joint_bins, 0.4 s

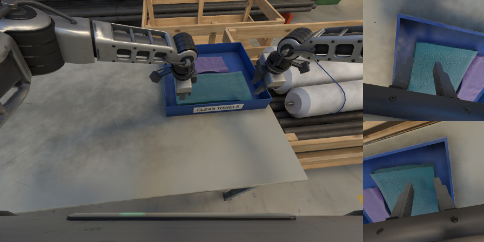R joints 94 47 -119 84 -93 52 -55, 542 -289 910, 25 2 -97, -96 -9 -25, 36. L joints 86 8 -107 76 -105 68 -11, 514 -1 910, 25 2 -97, 96 9 25, 36. Torso joints 477. Base. Head 0 57. Camera 109 0 1337, 54 0 -84, 0 -100 0

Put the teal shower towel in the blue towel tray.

141 132 133 133 140 151 121 82 139 131 137 135 143 142 123 83 128 128 128 128 128 128
